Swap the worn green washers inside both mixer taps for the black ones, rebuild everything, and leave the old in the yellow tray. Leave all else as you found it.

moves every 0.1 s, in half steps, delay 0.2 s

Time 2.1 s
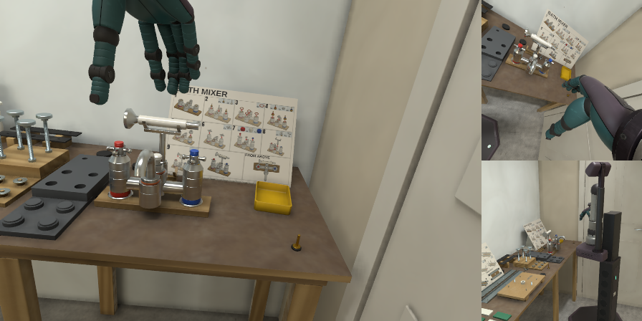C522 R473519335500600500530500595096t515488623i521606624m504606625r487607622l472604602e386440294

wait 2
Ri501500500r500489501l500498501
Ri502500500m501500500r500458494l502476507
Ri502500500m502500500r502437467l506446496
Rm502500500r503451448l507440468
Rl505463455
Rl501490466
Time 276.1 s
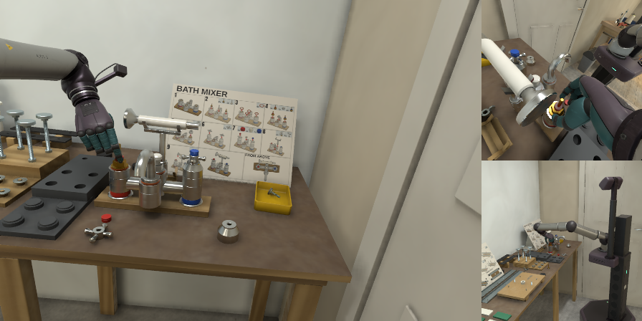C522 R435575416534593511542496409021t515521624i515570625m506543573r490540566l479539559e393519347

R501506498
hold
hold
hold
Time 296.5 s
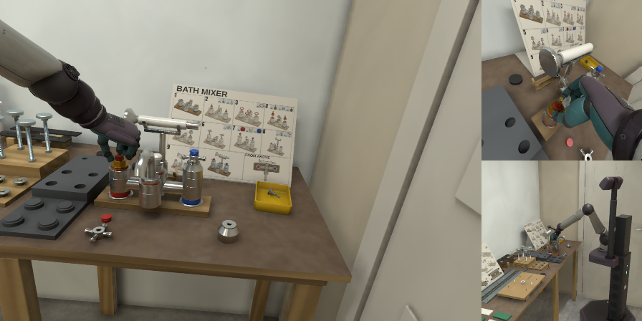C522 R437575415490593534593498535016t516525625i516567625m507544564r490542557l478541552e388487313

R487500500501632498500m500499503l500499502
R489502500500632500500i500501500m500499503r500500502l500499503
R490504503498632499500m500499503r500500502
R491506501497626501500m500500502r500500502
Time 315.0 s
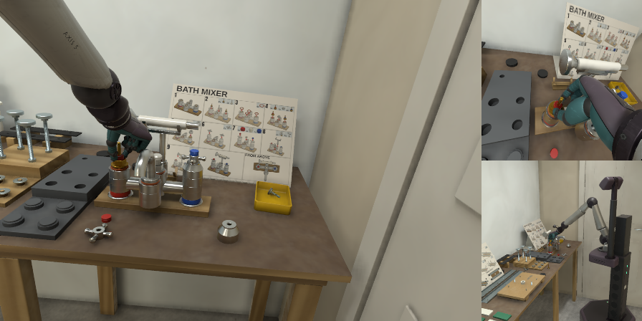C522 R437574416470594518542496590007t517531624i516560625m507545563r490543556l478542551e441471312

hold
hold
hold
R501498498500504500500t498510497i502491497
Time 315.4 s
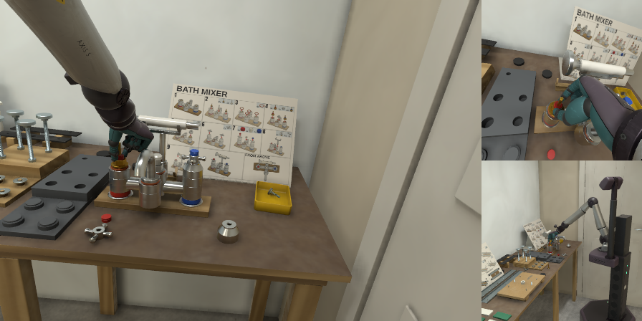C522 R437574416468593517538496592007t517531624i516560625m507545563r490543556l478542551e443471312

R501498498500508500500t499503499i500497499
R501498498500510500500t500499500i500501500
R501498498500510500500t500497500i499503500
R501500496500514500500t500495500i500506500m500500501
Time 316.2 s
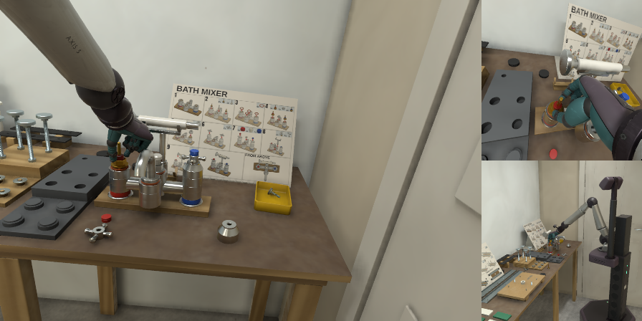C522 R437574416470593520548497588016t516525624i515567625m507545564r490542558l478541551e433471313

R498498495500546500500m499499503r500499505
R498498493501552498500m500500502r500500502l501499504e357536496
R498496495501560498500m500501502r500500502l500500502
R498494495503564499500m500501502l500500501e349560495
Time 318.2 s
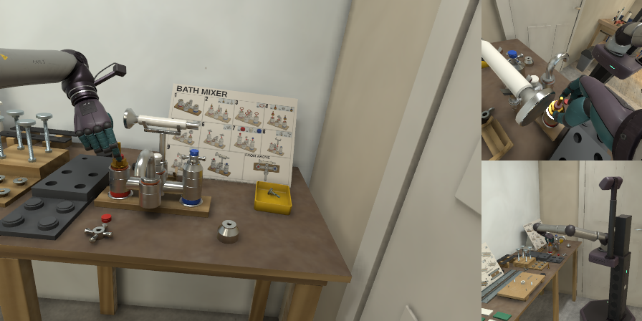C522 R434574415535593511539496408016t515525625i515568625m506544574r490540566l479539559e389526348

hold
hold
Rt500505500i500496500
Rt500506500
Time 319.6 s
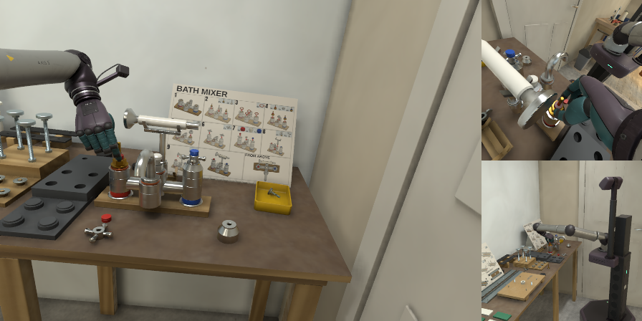C522 R435574416534593510538496408006t515531624i515561625m506544572r490540564l479539557e389526348

R502498494500458500500t501509498i502491497m500500497r500500497l500500498
R505498491502428501500t500505499i501494499m500500497r500500497l500500498
R507498492502404501500t499507498i501493498m500500497l500500498
R510498491501388498500t499508498i501491497m500500497r500501498l500501498
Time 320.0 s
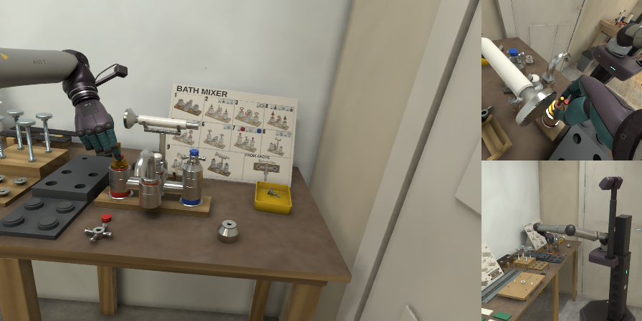C522 R435574415533593514549496413006t516531624i516561625m506544569r490540560l479540554e384523343

R510498491501380498500t500510497i502489496m500500497r500501498
R511498493501378498500t500511497i502488496m500500497l500501499
R511498493501378498500t500510497i501490497r500501498l500501499
R512498496501378498500t500506499i501495499m500501498
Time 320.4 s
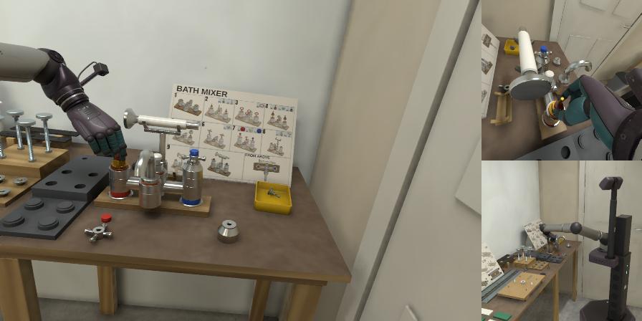C522 R435574415519593530589497454007t515531624i516561625m507544565r490541558l478541552e373511324

R511500498501380498500m500501500r500502500
R513500500501380498500t500508498i501494498m500500501
R510502501503384499500t499511497i501492497m500500501
R508500503503400499500t498513496i501491497r499500499e674386489
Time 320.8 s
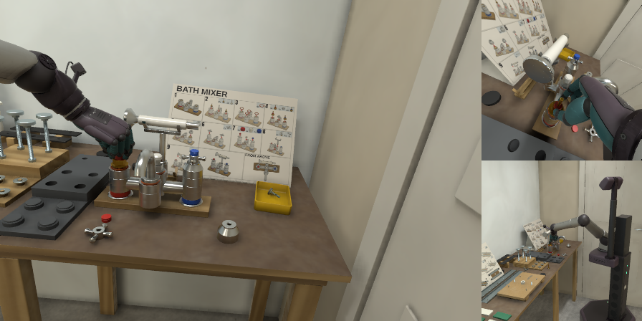C522 R436574415496594535598497518008t516530625i516560625m507545563r490542557l478542551e382491313

R506498502504420499500t498514496i502490497m500500499e658418497
R503498503503438499500t497515495i502488496
R503498503502448501500t497514496r500501499
R503498503502452501500
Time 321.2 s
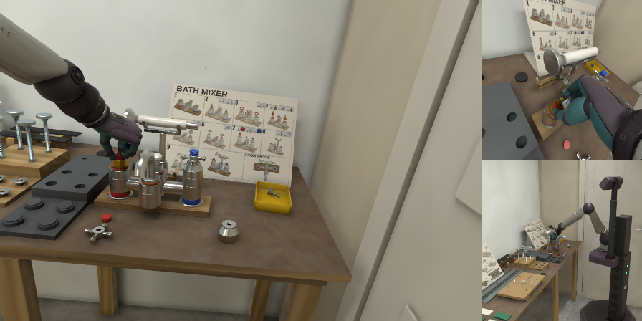C522 R437574415479594529576497565007t518531624i516560625m507545563r490542556l478542551e407476312

R506500502502454501500
R505500504502456501500e633486503
R503498503500456500500
R503498503499462502500
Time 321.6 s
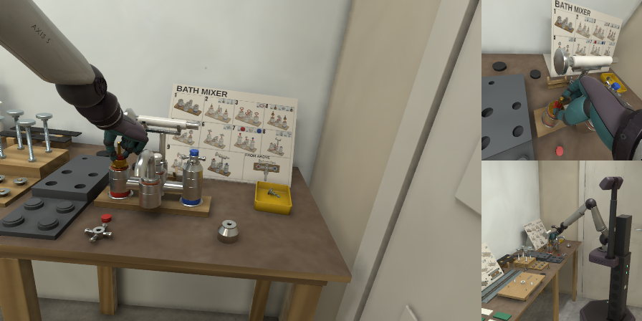C522 R437574415473593523556496582006t517531624i516561625m507545563r490543556l478542551e429471312

R504498501501472503500
R502498501501486503500
hold
hold
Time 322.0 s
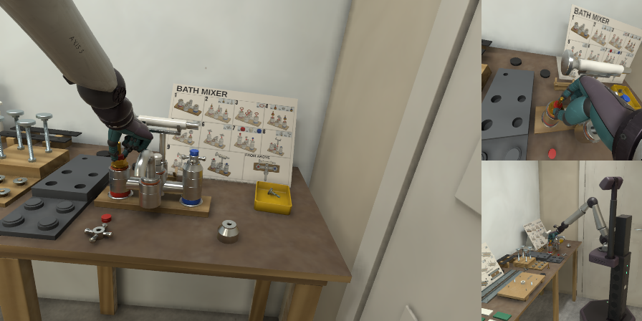C522 R437574416469594517539496592006t517531624i516561625m507545563r490543556l478542551e443471312

hold
hold
Rt497514496i502487496
R502498501
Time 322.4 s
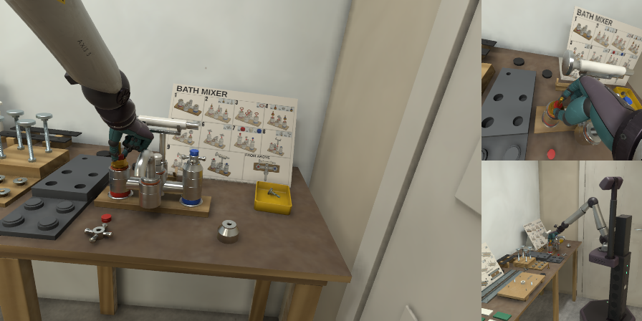C522 R437574416468593517538496592006t516531624i516561625m507545563r490543556l478542551e443471312

hold
hold
hold
R503500499500504500500t499509498i501492498
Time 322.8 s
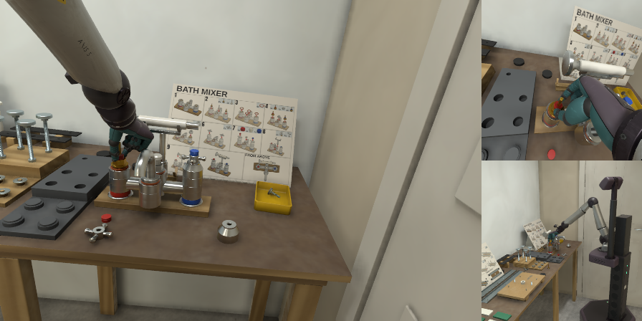C522 R437574416468593517539496592007t515531624i516560625m507545563r490543556l478542551e443471312

R503500499500506500500t500502500i500499500
R501500498500508500500t500498500i500502500
R501500498500510500500t500497500i500504500
R501500498500514500500t500495500i500506500m500500502r500499501l500499501
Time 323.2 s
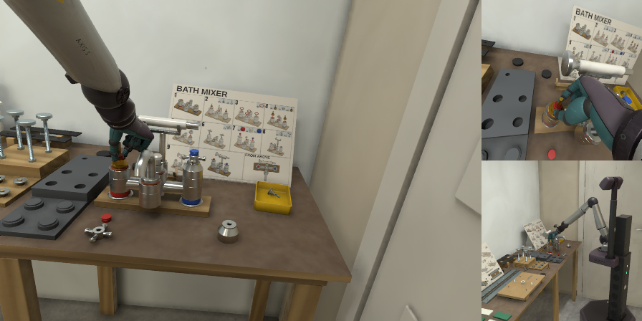C522 R437574416468593517541497591009t515529625i515561625m507545563r490543556l478542551e441471312

R499500496500520500500r500500503l500500503
R498500495500530500500t499497499i499504500m500499507r500499504l500499503
R498498495501538498500m500500506r500497505l501497504
R498496495503542499500t500500499r500498506l501498505
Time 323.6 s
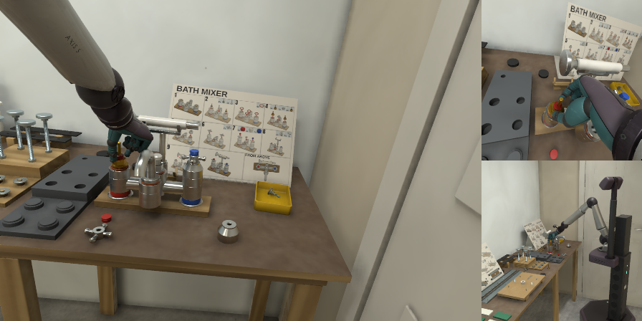C522 R437574416470593520549497587016t515524625i515567625m507544566r490543559l478541553e433471313

R498496495503548499500t500501500m499501503e357526496
R498496495500554500500r500500502l500501503
R498496495501560498500m500500502r500500502l500500502e342554497
R498494495501566498500m500500502
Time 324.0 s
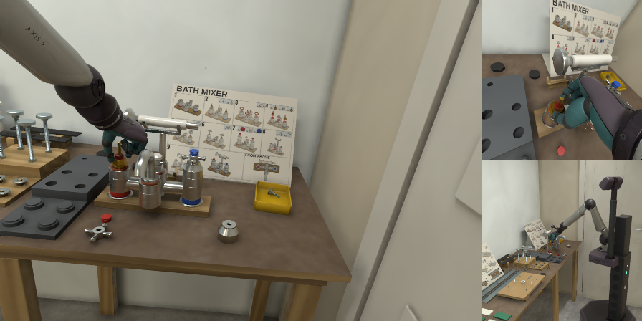C522 R437574415476593527569497572017t515525624i515569625m506544571r490541564l478539559e412474312

R498494495501580498500
R495494496501598498500m500500502
R490494499501616498500
R485496499501626496500m500499501
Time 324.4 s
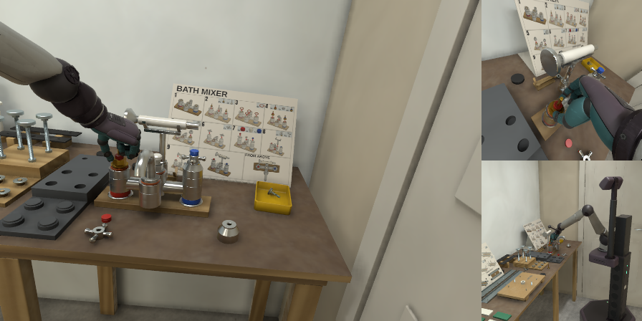C522 R437574415488594533592498540017t514524624i515569625m506544573r490540566l478539560e387487312

R485498499501630498500
R488502498501632498500
R490504499498632499500
R491504501498632499500
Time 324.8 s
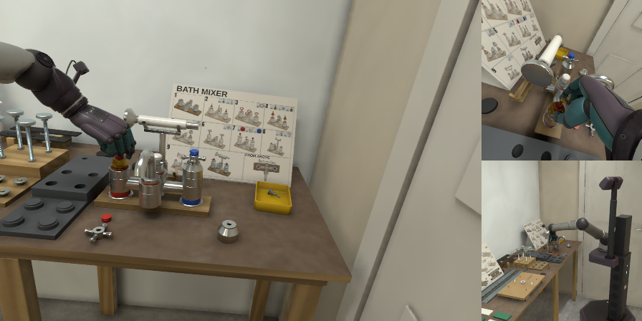C522 R435573416513593535596497473016t515525624i515569625m506543574r490540566l478539560e371511321

R493504502497624501500
R497504503497614501500
R500504500497586503500
R503502499497552503500
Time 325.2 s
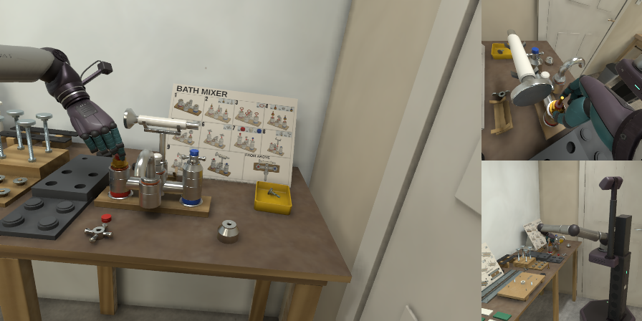C522 R434573416532593520558497419016t515525624i515569625m506543574r490540566l478539560e380524341

R503502497497524503500
hold
R503500497
hold
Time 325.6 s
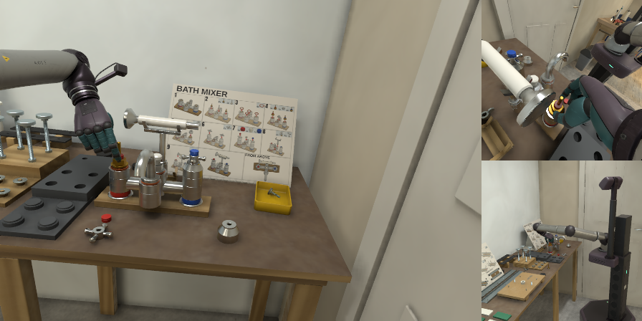C522 R434574416535593511539496408016t515525624i515569625m506543574r490540566l478539560e388527348

hold
hold
Rt500504500i500495500
hold
Rt500504500i500495500
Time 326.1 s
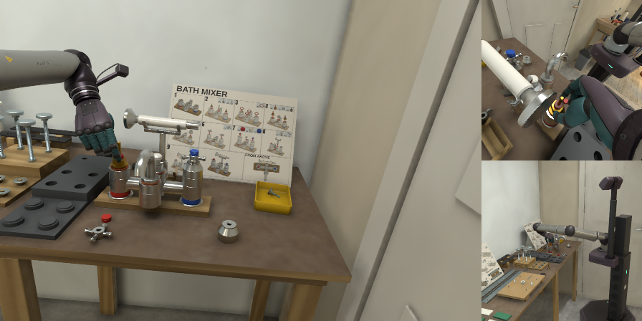C522 R435574416534593510538496408016t515525624i515568625m506543574r490540566l478539560e389527348

Rt500504500i500495500
Ri500495500
Rt500503500i500499500
Ri501495498
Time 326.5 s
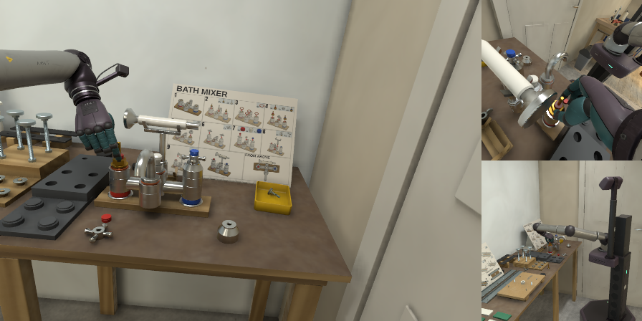C522 R435574416534593510538496408008t515530624i515563626m506543574r490540566l478539560e389527348

Rt501508498i502490497m500500498r500500498l501501498
Rt501513496i502485495m500500497r500500497
Rm500500497r500500497l501500497
R503500499500496500500t501508498i502490497m500500497r500500497l501500497
R504500495500476500500t501503499i501494498m500500497r500500497
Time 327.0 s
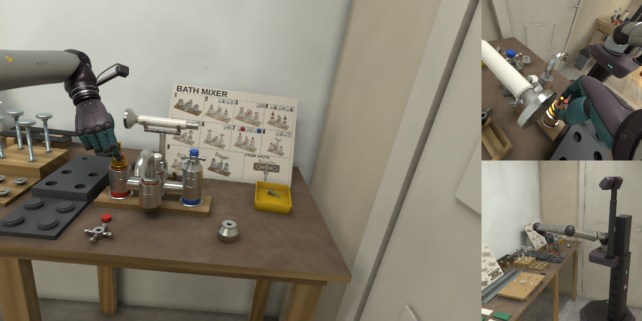C522 R435574416534593510538496408005t515532624i515561625m506543571r490540563l479540558e389527348

R505500493500452500500m500500497r500500497l500500498
R505498491500422500500t500505498i501492498m500500497r500500497l500500498
R508498490500400500500t500507498i501491498m500500497l500500498
R510498491501386498500t500509497i502490497m500500497r500501498l500501498
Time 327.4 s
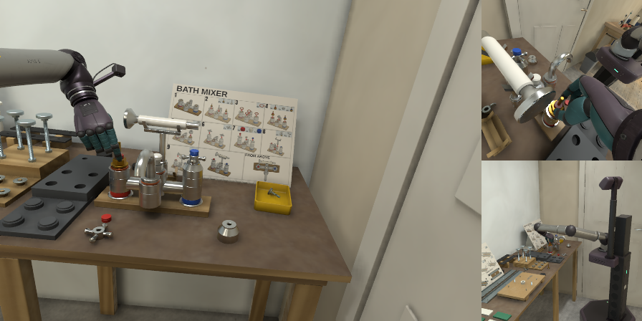C522 R435574415531593517556496417006t516531624i515562625m507544568r490540560l479540554e382524342

R512498491501380498500t500510497i502488496m500500497r500501498l500501498
R513498494501378498500t501512497i502487496e464414385
R512498496501378498500i502487496m500501498r500501498l500501499
R511498498503380499500t502511497i502490497l500501499
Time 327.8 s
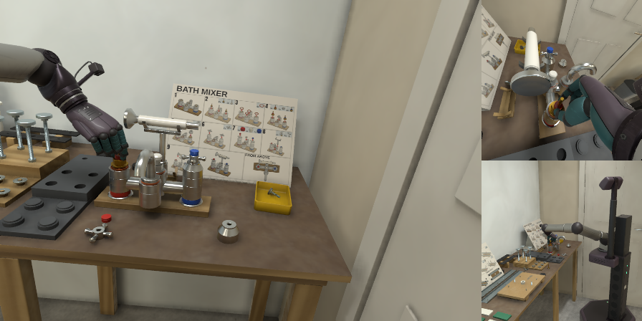C522 R436574415515594532594497465006t515531624i516560625m507544564r490541557l478541552e372512324

R511500500503380499500t501507498i501495498m500501499r499501499
R512500502503382499500t500506498i500497499m500500501
R510502501503388499500t500507498i501496499r500501501l501500501
R508500503503404499500t499509498i501495499
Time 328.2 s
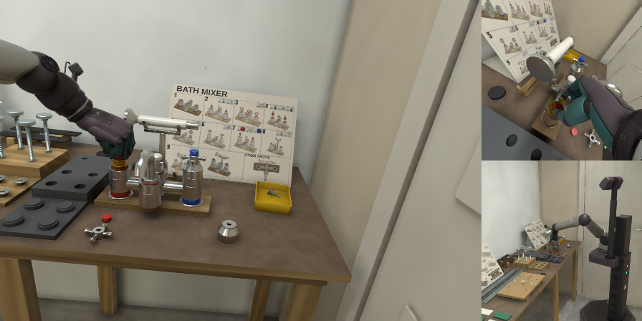C522 R437574415492594534596497528008t516529624i516560625m507545563r490542556l478542551e381492313

R506498502503424499500t498511497i501494498r500501500
R503498503503440499500t498512497i501492498m500501499l500500499
R503498503502448501500t497513496i501490497e635458501
R503498503502452501500t498514496i502489497
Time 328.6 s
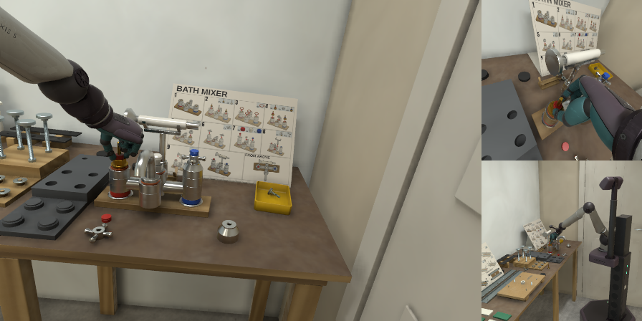C522 R437574415478593528573497568007t517530624i516560625m507545564r490543557l479542552e408475312

R503500503500454500500i502488496r500500499
R503500503500454500500
R503500503500456500500
R503498503501462503500
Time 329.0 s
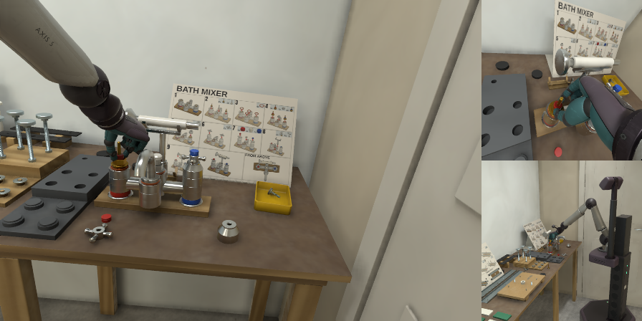C522 R437574416472594522553496585007t516531624i516560625m507545563r490543556l478542551e428471312

hold
R502498501e538504501
hold
hold
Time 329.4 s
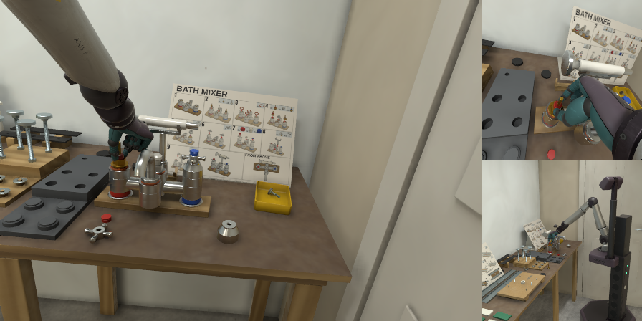C522 R437574416469593517539496592007t516531624i516560625m507545563r490543556l478542551e443471312

hold
R503498499500500500500t499512497i502490497
Rt499513496i502489496
Rt499514496i502488496
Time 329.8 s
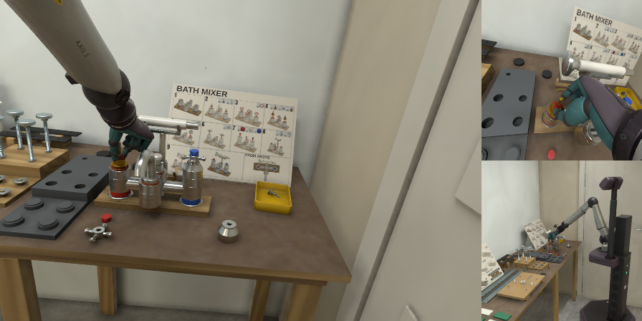C522 R437574416468593517539496592007t516530624i516560625m507545563r490543556l478542551e443471312

hold
R501498498500502500500t499507498i501494498
R501498498500506500500t501500500i500501500
R501498498500508500500t500498500i500502500
R501498498500510500500t500496500i500504500
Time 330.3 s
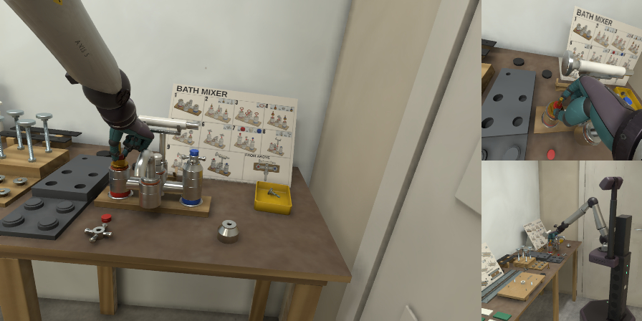C522 R437574416468593517539496592008t516530624i516560625m507545563r490543556l478542551e442471312

R501500496500512500500i500504500
R499500496500516500500t500498500
R499500496500524500500i500503500m500500502r500499502l500499501
R498500495500532500500m500498506r500499504l500499504
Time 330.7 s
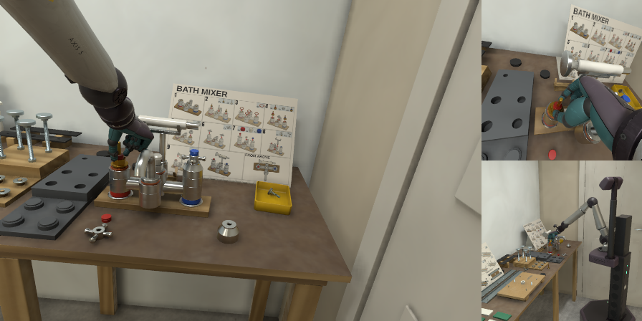C522 R437574416469593519544497590014t516526624i516564625m507545563r490543556l478542551e437471312

R498498495500540500500i499502500m500498507l500499503
R498498495500544500500t499500500m500499507r500499506l501498503e369520498
R498496495501552498500m500499503l501498503
R498496495501558498500m499500502r500499503e344548496
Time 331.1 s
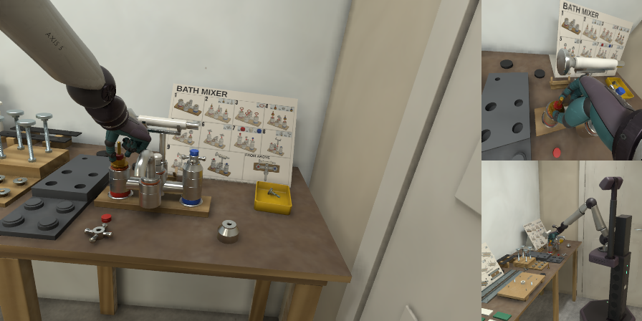C522 R437574416472593523559497581015t516525624i515567625m507543569r490542560l478540554e420473312

R498494495501564498500
R498494495503570499500l500501501
R496496494501588498500t501500500e324618505
R493496495501608498500
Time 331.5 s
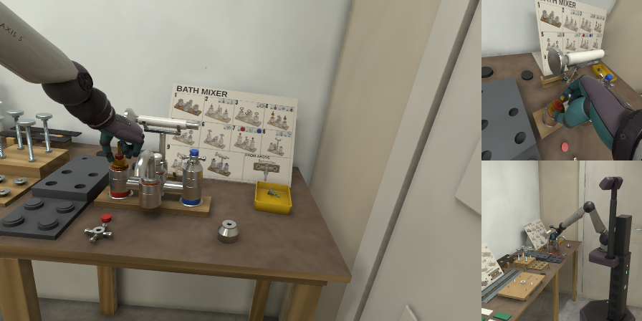C522 R437574415481593530580498560015t514525624i515568625m506543572r490540564l479538557e396481312

R488496498501622496500t502501500
R485496499501630496500
R485500499501632498500t500501500m500500501r500500501l500500501
R490502499498632499500i500501500m500500502r500500502
